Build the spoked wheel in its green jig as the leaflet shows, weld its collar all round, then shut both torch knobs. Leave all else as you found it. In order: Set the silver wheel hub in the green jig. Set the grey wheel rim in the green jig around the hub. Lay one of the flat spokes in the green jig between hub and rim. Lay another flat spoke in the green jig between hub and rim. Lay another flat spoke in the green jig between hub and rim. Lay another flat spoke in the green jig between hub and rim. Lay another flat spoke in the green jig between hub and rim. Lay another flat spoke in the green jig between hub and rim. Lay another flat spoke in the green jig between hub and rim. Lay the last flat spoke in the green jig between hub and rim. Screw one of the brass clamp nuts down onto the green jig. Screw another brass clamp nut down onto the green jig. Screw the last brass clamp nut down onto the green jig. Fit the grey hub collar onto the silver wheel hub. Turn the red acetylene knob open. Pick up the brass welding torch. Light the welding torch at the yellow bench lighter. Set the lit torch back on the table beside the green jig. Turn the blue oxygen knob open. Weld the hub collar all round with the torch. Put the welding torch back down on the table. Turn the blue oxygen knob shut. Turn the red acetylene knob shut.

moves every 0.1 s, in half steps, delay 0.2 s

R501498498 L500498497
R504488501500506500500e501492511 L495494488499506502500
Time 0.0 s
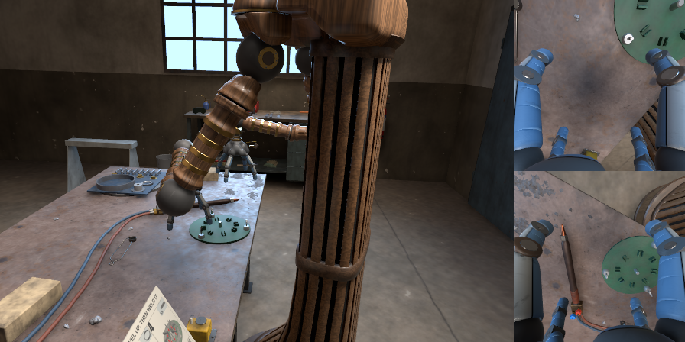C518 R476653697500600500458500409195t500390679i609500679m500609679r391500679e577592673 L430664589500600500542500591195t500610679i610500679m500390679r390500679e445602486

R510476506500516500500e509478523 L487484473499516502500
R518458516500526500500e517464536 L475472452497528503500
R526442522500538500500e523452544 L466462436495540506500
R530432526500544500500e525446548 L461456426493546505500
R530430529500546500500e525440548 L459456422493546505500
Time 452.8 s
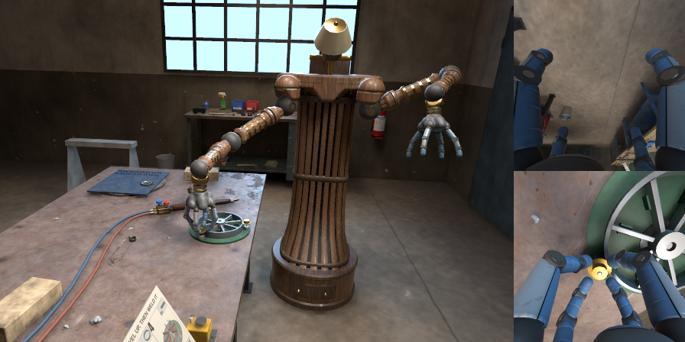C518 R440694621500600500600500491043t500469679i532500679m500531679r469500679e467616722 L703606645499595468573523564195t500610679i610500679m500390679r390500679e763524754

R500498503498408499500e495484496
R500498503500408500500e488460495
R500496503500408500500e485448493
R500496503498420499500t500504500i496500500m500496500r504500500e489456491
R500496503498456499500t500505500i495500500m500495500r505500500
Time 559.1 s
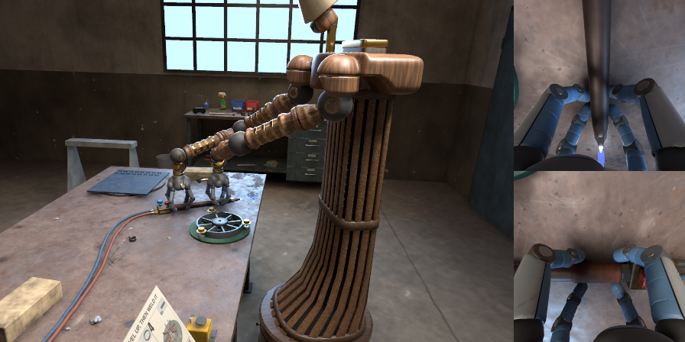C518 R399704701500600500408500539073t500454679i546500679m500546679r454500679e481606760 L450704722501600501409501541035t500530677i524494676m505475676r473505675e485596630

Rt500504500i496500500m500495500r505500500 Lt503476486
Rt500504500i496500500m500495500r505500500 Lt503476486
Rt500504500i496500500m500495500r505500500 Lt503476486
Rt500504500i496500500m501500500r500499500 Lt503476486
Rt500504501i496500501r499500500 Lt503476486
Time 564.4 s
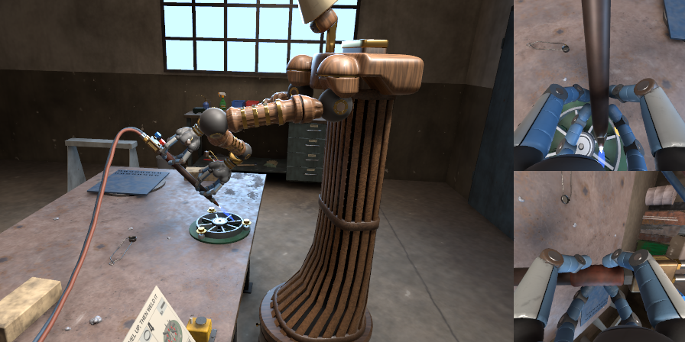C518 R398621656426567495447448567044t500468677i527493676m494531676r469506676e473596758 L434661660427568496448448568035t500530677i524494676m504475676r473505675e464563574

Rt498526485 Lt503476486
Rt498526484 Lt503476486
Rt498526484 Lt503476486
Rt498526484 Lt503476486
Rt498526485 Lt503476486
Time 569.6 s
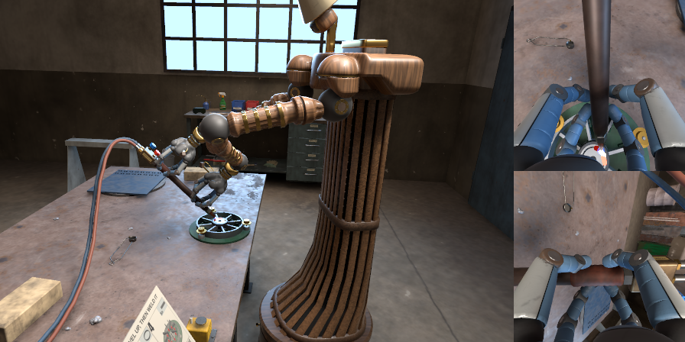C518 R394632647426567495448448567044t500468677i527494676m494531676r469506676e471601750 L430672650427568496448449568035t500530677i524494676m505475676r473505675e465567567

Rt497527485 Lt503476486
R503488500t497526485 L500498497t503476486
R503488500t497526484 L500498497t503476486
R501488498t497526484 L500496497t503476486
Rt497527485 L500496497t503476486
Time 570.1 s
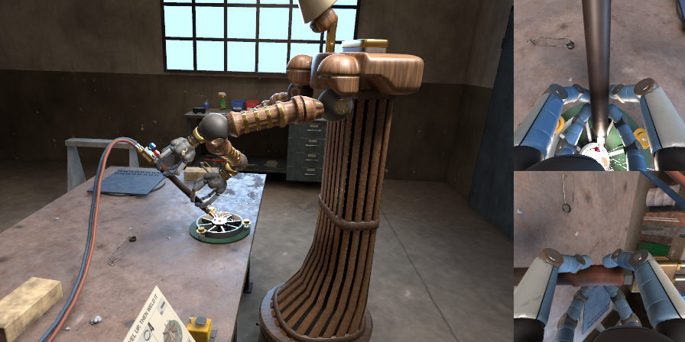C518 R393632646426567495448448567044t500468677i527494676m494531676r469506676e471600749 L430672650427568496448449568035t500530677i524494676m505475676r473505675e465567567

R503488500t497526485 L500498497t503476486
R503488500t497526485 L500498497t503476486
R501488498t497526485 L501498496t503476486
Rt497526485 L501498496t503476486
R503488500t497526485 L500498497t503476486
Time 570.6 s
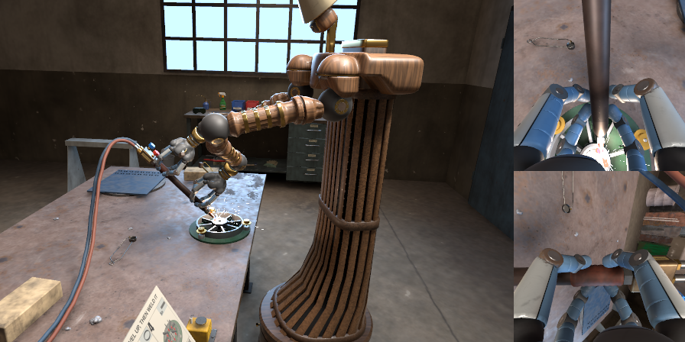C518 R393632646426567495448448567044t500468677i527494676m494531676r469506676e470600749 L429672649427568496448449568035t500530677i524494676m504475676r473505675e465567567

R503488500t497526485 L500498497t503476486
R501488498t497526485 L501498496t503476486
Rt497526485 L501498496t503476486
R503488497t497526485 L501498496t503476486
Rt497526485 Lt503476486
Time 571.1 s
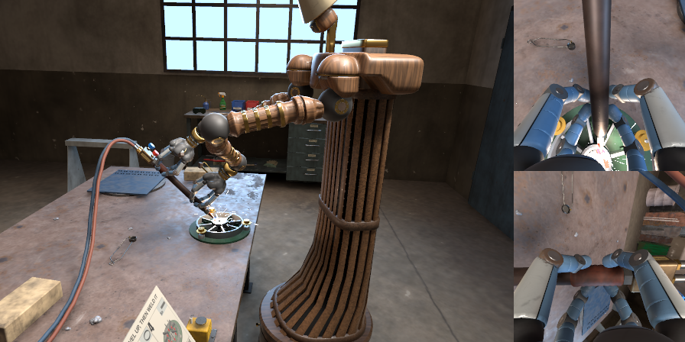C518 R392632645426567495448448567044t500468677i527494676m494531676r469506676e470600748 L429672649427568496448449568035t500530677i524494676m505475676r473505675e465566566

Rt497526485 L500498497t503476486
R503486500t497526485 L500498497t503476486
R503488497t497526485 L501498496t503476486
R503488497t497526485 L501498496t503476486
Rt497526485 L501498496t503476486
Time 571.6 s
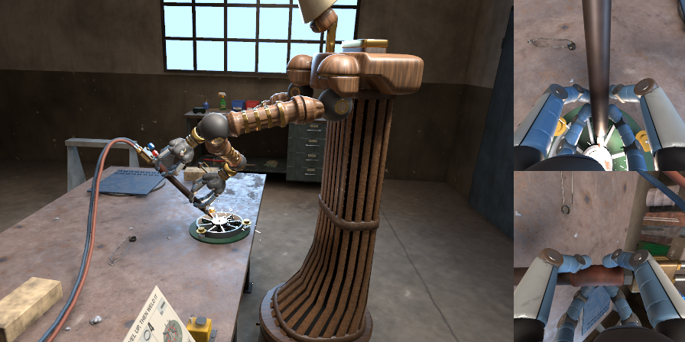C518 R392632645426567495448448567044t500468677i527494676m494531676r469506676e470600748 L428672648427568496448449568035t500530677i524494676m505475676r473505675e465566566

R503486500t497526485 Lt503476486
R504488498t497526485 L501498496t503476486
R504488498t497526485 Lt503476486
R503488497t497526485 Lt503476486
Rt497526485 L501498496t503476486
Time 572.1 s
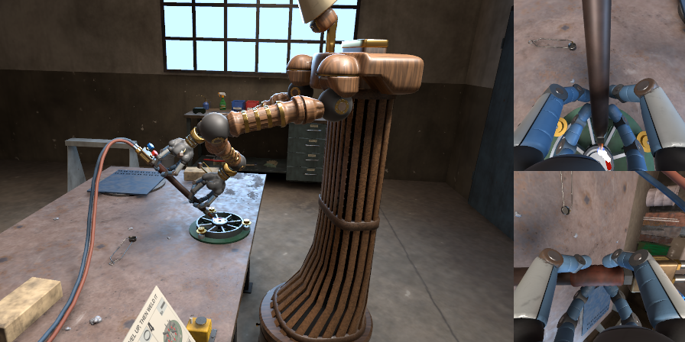C518 R392632644426567495448448567044t500468677i527494676m494531676r469506676e469600747 L428672647427568496448449568035t500530677i524494676m505475676r473505675e465566565

Rt497526485 Lt503476486
Rt497526485 Lt503476486
Rt497526485 Lt503476486
Rt497526485 Lt503476486
Rt497526485 Lt503476486
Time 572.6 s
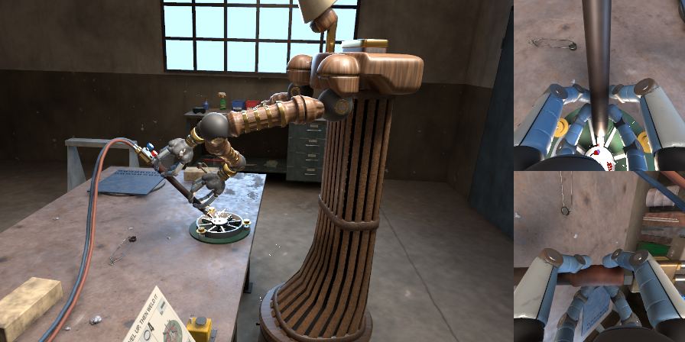C518 R392632643426567495448448567044t500468677i527494676m494531676r469506676e469600746 L428672647427568496448448568035t500530677i524494676m505475676r473505675e466566564

Rt497526485 Lt503476486
R504488498t497526485 L503498497t503476486
Rt497526485 Lt503476486
R504488498t497526485 L501498496t503476486
R504488498t497526485 L501498496t503476486
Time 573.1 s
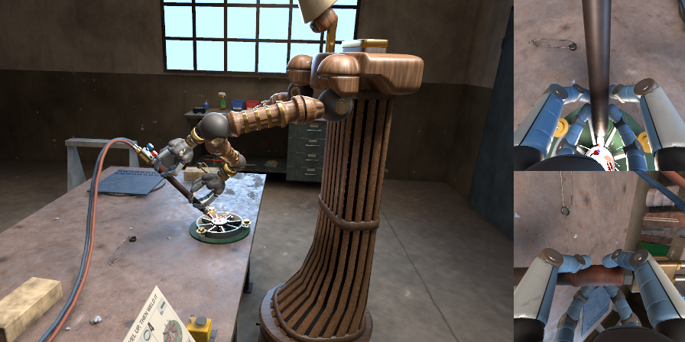C518 R392632643426567495448448567044t500468677i527494676m494531676r469506676e469600746 L428672647427568496448449568035t500530677i524494676m505475676r473505675e466566564

R504488498t497526485 Lt503476486
R504488498t497526485e493492496 L503498497t503476486
R504488498t497526485e493492496 L502498494t503476486
R503488497t497526485e494494495 Lt503476486
Rt497526485e495494496 Lt503476486
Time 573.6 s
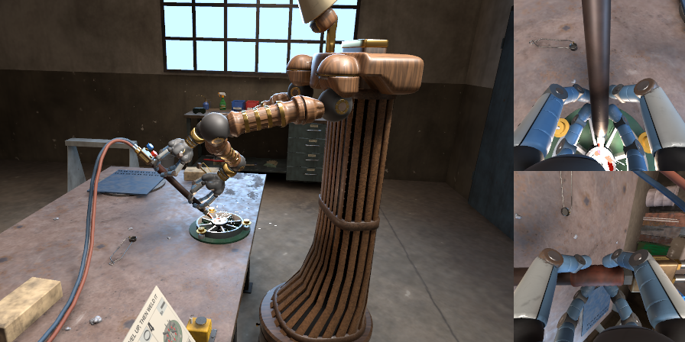C518 R392632642426567495448447567044t500468677i527494676m494531676r469506676e469600746 L428672646427568496448448568035t500530677i524494676m504475676r473505675e466566564

R504488498t497526485 L503498497t503476486
Rt497526485 L504498495t503476486
R504488498t497526485 L502498494t503476486
R504488498t497526485 Lt503476486
R504488498t497526485 Lt503476486
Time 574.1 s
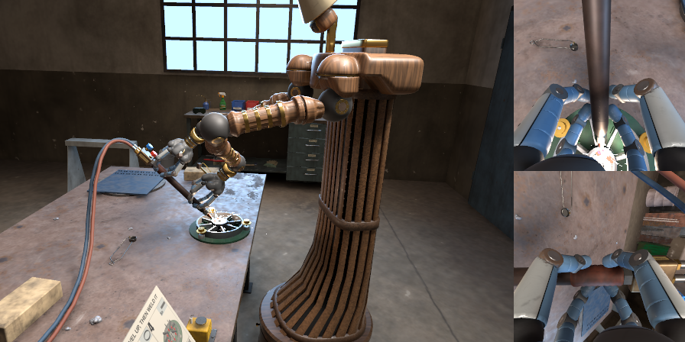C518 R392632642426567495448448567044t500468677i527494676m494531676r469506676e468600745 L428672645427568496448448568035t500530677i524494676m505475676r473505675e466566563

R504488498t497526485 L504498495t503476486
R504488498t497526485 L502498494t503476486
R504488498t497526485 Lt503476486
R504488498t497526485 L503498497t503476486
R504488498t497526485 L504498495t503476486
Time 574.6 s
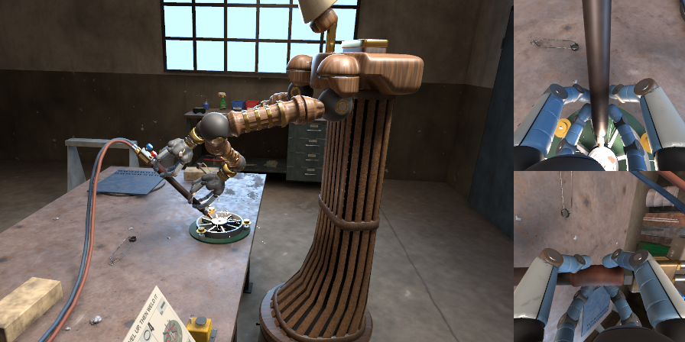C518 R392632641426567495448448567044t500468677i527494676m494531676r469506676e468600745 L428672645427568496448448568035t500530677i524494676m505475676r473505675e466565563

R504488498t497526485 Lt503476486
R504488498t497526485 L502498494t503476486
R504488498t497526485 Lt503476486
R504490498t497526485 Lt503476486
R504490498t497526485 L503498497t503476486
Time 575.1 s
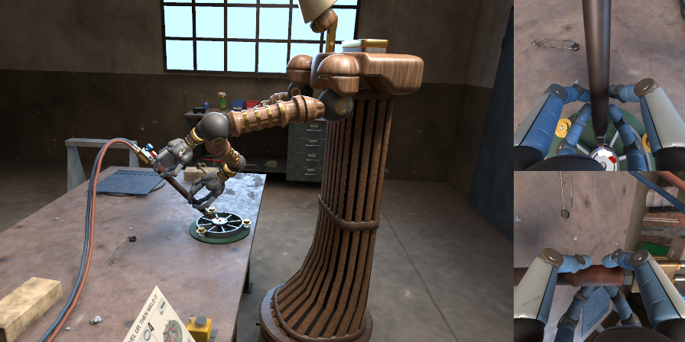C518 R392632640426567495448448567044t500468677i527494676m494531676r469506676e468600744 L428672644427568496448448568035t500530677i524494676m505475676r473505675e466565562

R504488498t497526485 L504498495t503476486
R505488497t497526485 Lt503476486
Rt497526485 L503498497t503476486
Rt497526485 L503498497t503476486
R504488498t497526485 L503498497t503476486
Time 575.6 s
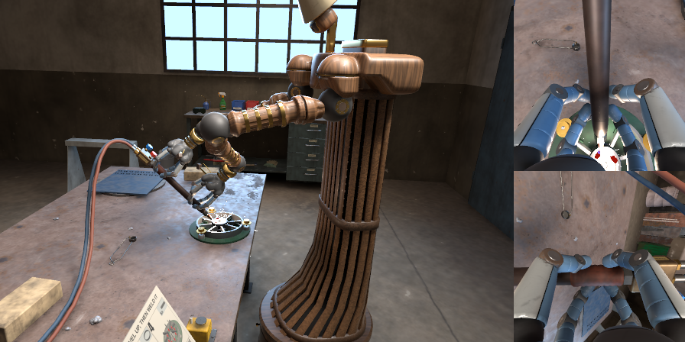C518 R392632640426567495448448567044t500468677i527494676m494531676r469506676e467600743 L428672643427568496448449568035t500530677i524494676m505475676r473505675e466565561

Rt497526485 L503498497t503476486
R505488497t497526485 L504498495t503476486
Rt497526485 Lt503476486
Rt497526485 Lt503476486
R506488500t497526485 L503498497t503476486
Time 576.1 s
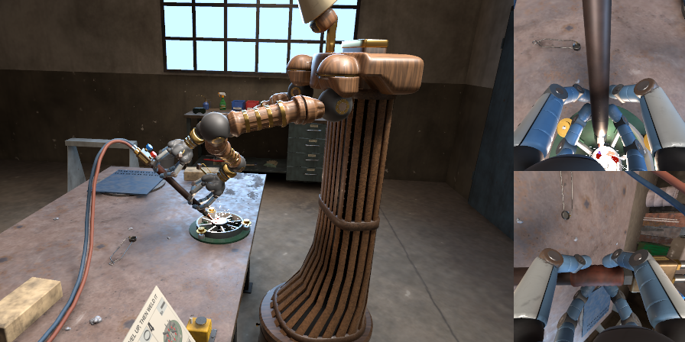C518 R392632639426567495448448567044t500468677i527494676m494531676r469506676e467600743 L428672643427568496448449568035t500530677i524494676m505475676r473505675e466565561

R505488497t497526485 L504498495t503476486
Rt497526485 Lt503476486
R505488497t497526485 Lt503476486
Rt497526485 L504498498t503476486
R507488498t497526485 L505498497t503476486
